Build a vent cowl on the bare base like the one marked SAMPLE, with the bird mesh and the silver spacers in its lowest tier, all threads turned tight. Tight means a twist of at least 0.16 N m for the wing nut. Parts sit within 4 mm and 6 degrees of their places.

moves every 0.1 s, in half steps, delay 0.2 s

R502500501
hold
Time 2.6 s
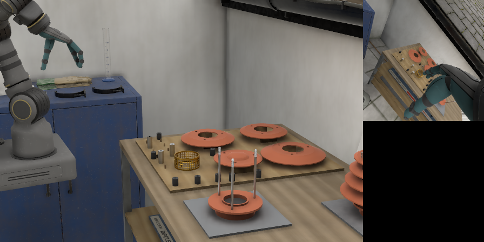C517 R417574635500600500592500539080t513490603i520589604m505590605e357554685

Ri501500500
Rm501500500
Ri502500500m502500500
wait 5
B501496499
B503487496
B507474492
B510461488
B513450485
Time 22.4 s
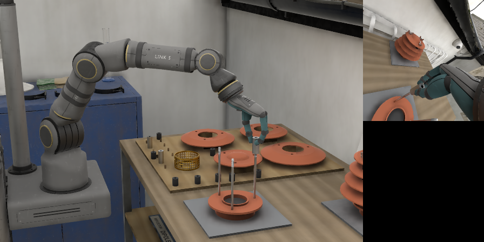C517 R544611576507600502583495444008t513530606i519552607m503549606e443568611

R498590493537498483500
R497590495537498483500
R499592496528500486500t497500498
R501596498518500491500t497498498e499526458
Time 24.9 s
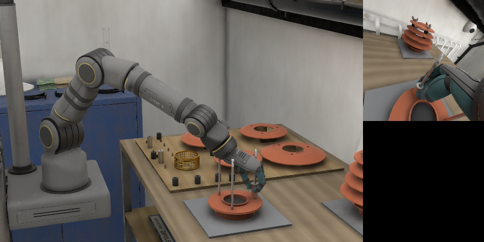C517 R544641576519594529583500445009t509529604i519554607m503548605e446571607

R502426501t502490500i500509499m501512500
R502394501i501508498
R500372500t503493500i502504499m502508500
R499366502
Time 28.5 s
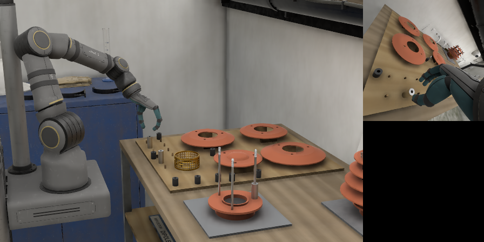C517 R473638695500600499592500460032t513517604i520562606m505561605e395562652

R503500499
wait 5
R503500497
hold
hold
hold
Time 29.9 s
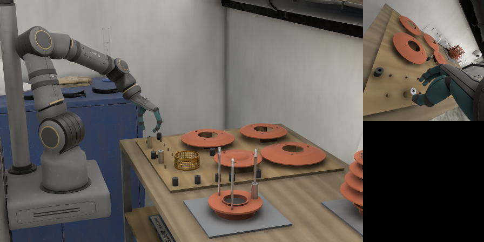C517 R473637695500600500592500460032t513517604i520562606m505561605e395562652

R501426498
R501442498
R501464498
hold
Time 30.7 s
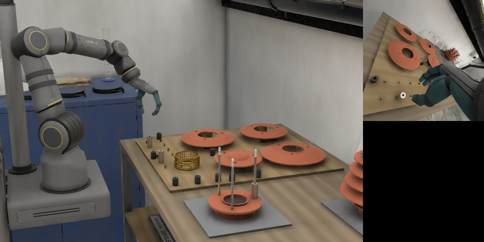C517 R473624695500600500592500460032t513517604i520562606m505561605e393562648

hold
hold
R503500499
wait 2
R503516499
R503532499
R503560499
R503576499
R503574499
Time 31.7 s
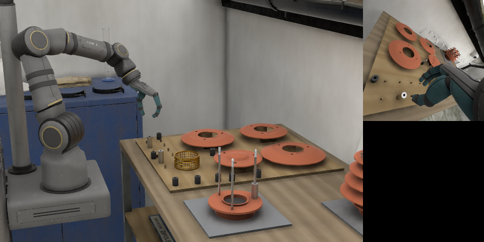C517 R473627695500600500592500460032t513517604i520562606m505561605e394562649

R501558498
R501534498
hold
hold
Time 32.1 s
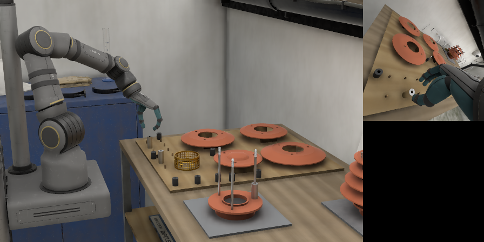C517 R473638695500600499592500460032t513517604i520562606m505561605e395562652

hold
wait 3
R501518498t500505500i500494500m500495500
R501534498
R501546498t500505500
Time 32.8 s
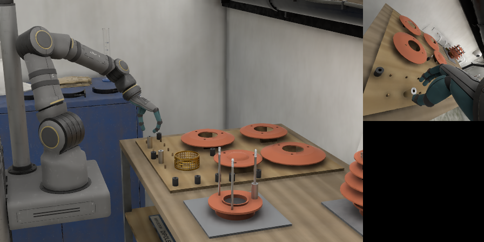C517 R473639695500600500592500460032t513517604i520562606m505561605e396562652

R501546498t500504499i500498499
R503532499t500501500i500499500
Rt500503499i500498499m500498499
R503506497t501507498i500495499m500496499
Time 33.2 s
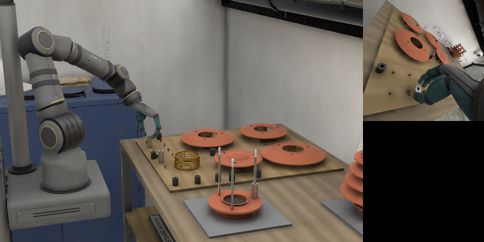C517 R472645695500600500592500460021t513522604i520556605m505557605e396563655

Rt500499500i500501500m500500501
Ri500502501m500501501
hold
Rt500504501i498496500m498496500
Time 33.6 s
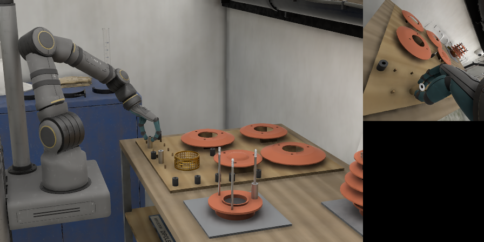C517 R473647695500600500592500460015t513527603i520553605m505554604e396563656

Rt500505501i498496500m498496501
Rm499496501
Rt501505500i499496500m500495500
Rt501508499
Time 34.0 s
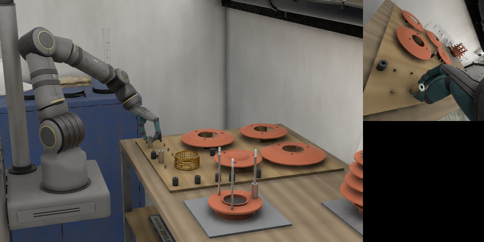C517 R473647694500600500592500460015t513526605i518553605m504553606e396563656

Rt501510498
Rt501512498i500496500m500497499
Rt501513497m500496498
Rt500512497m500494497
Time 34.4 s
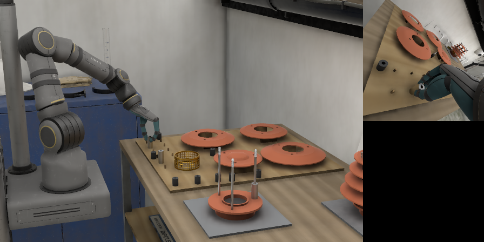C517 R473647695500600500592500460010t513528605i518553606m504550606e396563656

Rt499508498i500494499m500493497
hold
hold
hold
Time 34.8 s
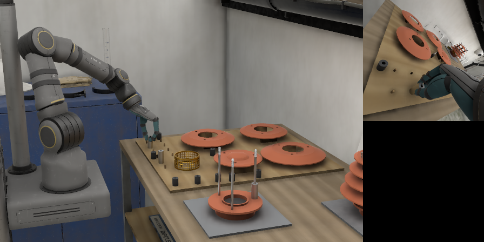C517 R472647695500600500592500460007t513530605i518553607m503547605e396563656

R503482499
R504464493
R513442473
R524430445
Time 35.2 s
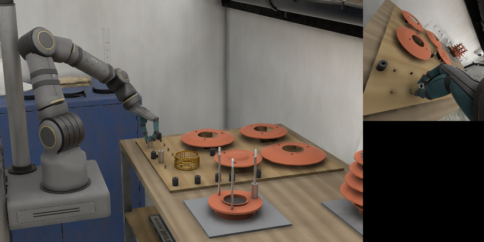C517 R473647695500600500592500460007t512529606i519553607m503545604e396563656

R537432411
R550440386
R555446369
R559450364
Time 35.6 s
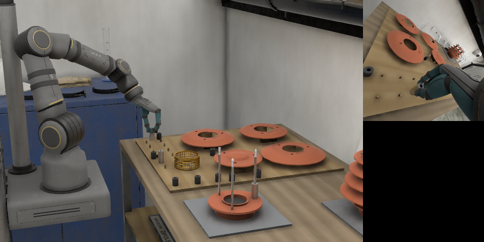C517 R475637688500600500592500460007t512530606i519553607m503545604e394562649

R560452360
R560452360
R560452360
R558452359
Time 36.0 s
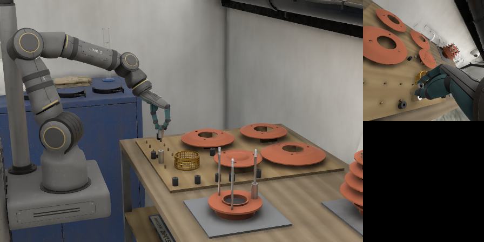C517 R484629668499600500592501460007t512530606i519553607m503545604e390562644

R558454359
R560454360
R560454360
R560452360
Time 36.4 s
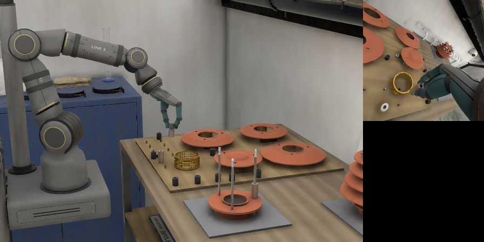C517 R493622647499600500592501460007t512530606i519553607m503545604e392561641

R560452360
R560454362
R560456360
R560460360
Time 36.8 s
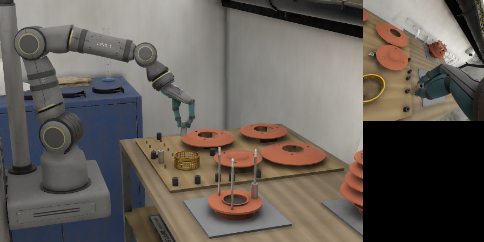C517 R502614625499600500592501460007t512530606i519553607m503545604e399558638

R559464357
R559470357
R561474358501500498500
R562480356
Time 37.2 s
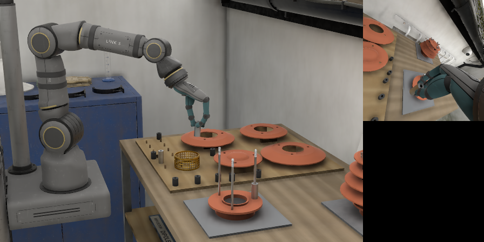C517 R511608604499600500592501460007t512530606i519553607m503545604e411557633

R562484356
R561490358
R557494369
R550500386
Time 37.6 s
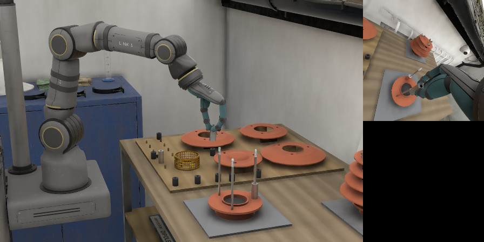C517 R520604582500600501592501460007t512530606i519553607m503545604e427558627

R535508417
R523514449
R512512475
hold
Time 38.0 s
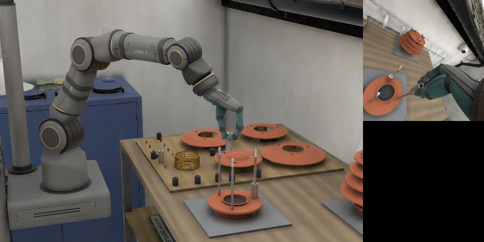C517 R528604563499600501592501460007t512530606i519553607m503545604e442565618

hold
hold
R500500500
hold
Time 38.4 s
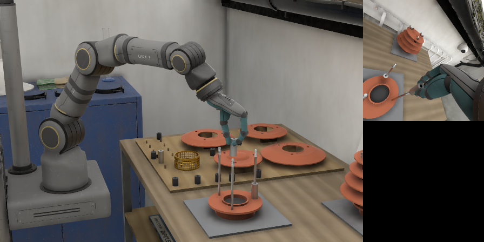C517 R529605559500600501592500460007t512530606i519553607m503545604e444566616

hold
hold
hold
R499500502
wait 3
R500500500501500498500
R498504499505500491500
R494508498511500485500
R494512498512500483500
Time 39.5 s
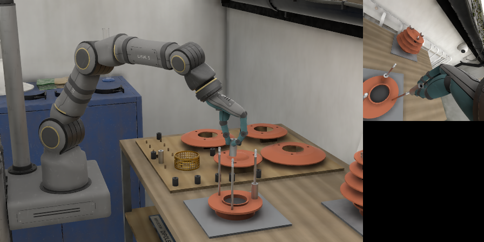C517 R529606560501600501592500460007t512530606i519553607m503545604e443566616

R496514501
R499516502
R499516502
R502514501
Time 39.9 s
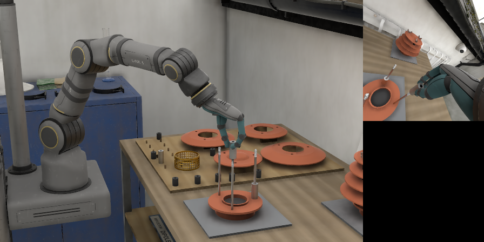C517 R529607560508599506591495460007t512530606i519553607m503545604e441565616

R500510500
hold
hold
hold
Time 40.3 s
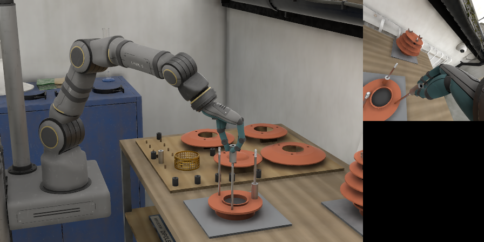C517 R529610560509599506591494460007t512530606i519553607m503545604e440565616

R501516498506500500500
R501534498513500498500
R501566496525500495500
R501590496533500494500
R500598494536500493500
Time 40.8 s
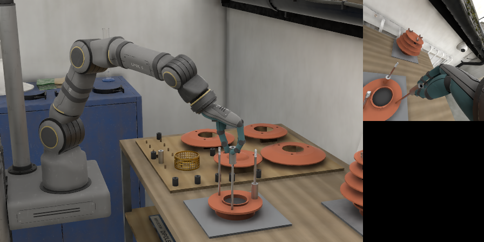C517 R529611560509599509591495460007t512530606i519553607m503545604e441565615

R500596494533498494500
R499594496523498495500t499501499m500504502
R501594498t498498499m501507503
R501582503507500498500m501508503
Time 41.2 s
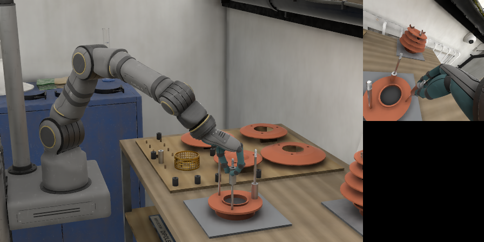C517 R529625559512596526591499460006t512530606i519553607m503545604e443568610

R499564502t499498498m502507502
R499538502t500502498m501501500
Rt502506498m500497499
Rt503509498m499495498
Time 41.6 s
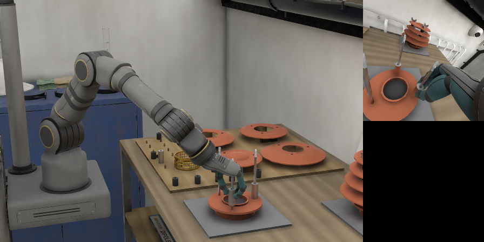C517 R529638559513594532592500460012t510527605i519551607m504552607e445571605

Rt502506500
R500500500i500495499m499495498
Rm499494498
Rt501504499i500496499m500496498
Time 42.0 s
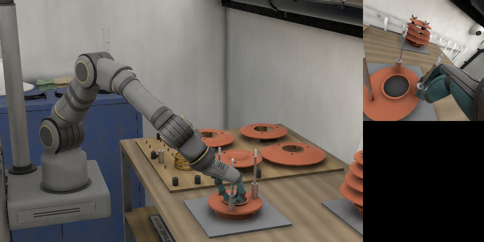C517 R529641559513594532592500460009t511529604i519552607m504550606e445572605

Rt500501500i499499500m501500500
R500500500500498500500t500500499i499501500m500503501
R502498501t500499500i499501500m500504501
R502494501500500500500t500498500i499502500m500504501
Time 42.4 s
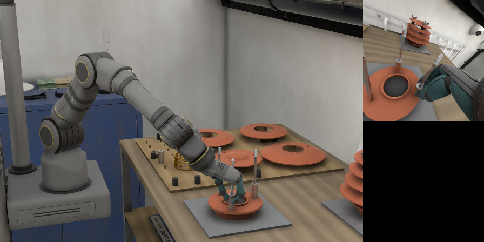C517 R529641559513594532592500460009t511528605i519552607m503547605e445572605

R502480501t500497500i499502499m500504500
R500458500t500494500i499506499m500506500
R500424500t501489500i501511499m501510500
R500392500t501492500i502508499m501508500
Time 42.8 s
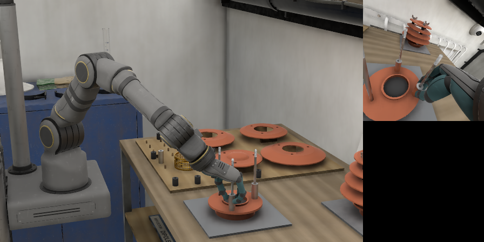C517 R529640559513594532592501460014t511526605i518554607m503552606e445572605

R499372502i502504499
R499366504i501500499m501502499
R496388513499502502500t501499500
R489414526497506501500
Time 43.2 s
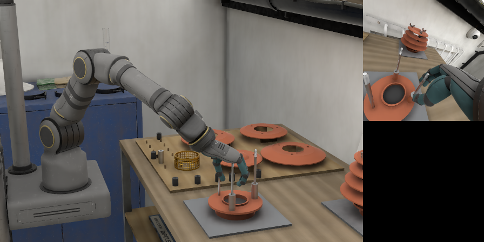C517 R529626559514594532592500460032t512518605i519563606m504561606e443570607

R476450553496510505500t501500500i500499500
R463476583494516506500
R450494610491520508500
R442506626491524510500
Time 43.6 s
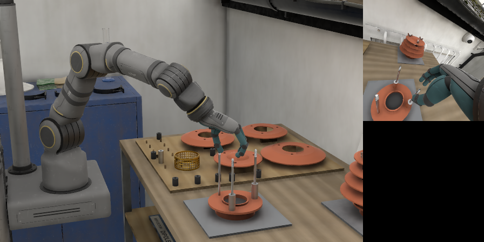C517 R527611562513594531591501458032t513517605i519562605m505562605e440566612

R438514633491526510500
R437518635491526510500
R437524635491526510500
R439528636489526509500
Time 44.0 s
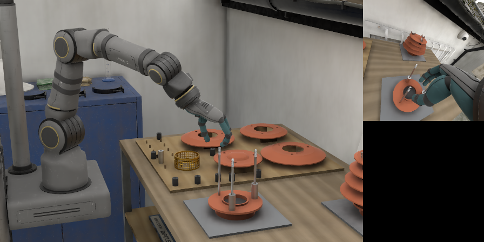C517 R519611580513596525585502447032t513517605i519561605m505562605e426558626

R439534636490526511500e413504556
R440536634490526511500
R440538632490528511500
R440540632491528510500
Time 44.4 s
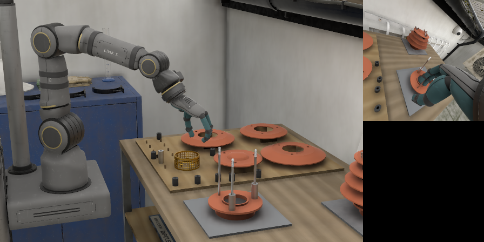C517 R509615601511598518577503436032t513517605i519561605m505562605e410557635

R439540629491528510500
R439540629491528510500
R439540629491528510500
R441540630491526510500
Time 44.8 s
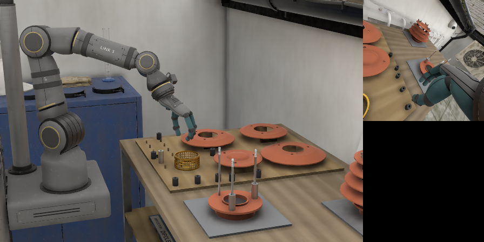C517 R500621622508599511566503425032t513517605i519561605m505562605e400559643

R441540630491526510500
R444540627491526510500
R451546610493522508500e533494509
R460550590496518507500e545490504
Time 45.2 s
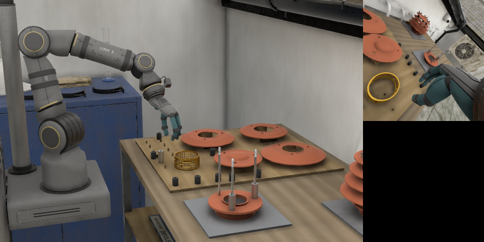C517 R490628642504600504555501416032t513517605i519561605m505562605e397561647

R475550559498512506500e544490500
R488544532
R496532513
hold
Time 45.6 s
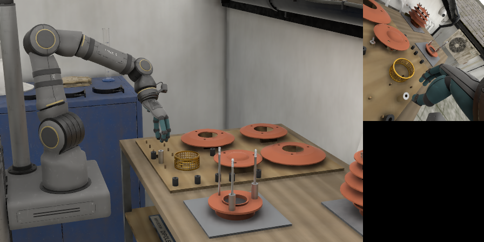C517 R483635657501600499545499411032t513517605i519561605m505562605e402559648

hold
hold
hold
hold
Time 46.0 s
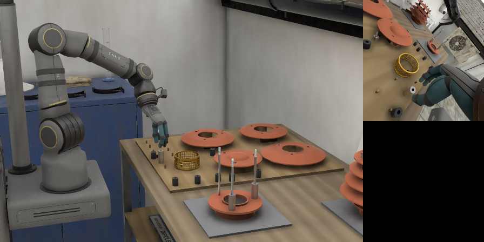C517 R482639659500600499544499410032t513517605i519561605m505562605e406559648

hold
hold
hold
R503500497
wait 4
R504518499t500505500i501495500m500496500
R507534498
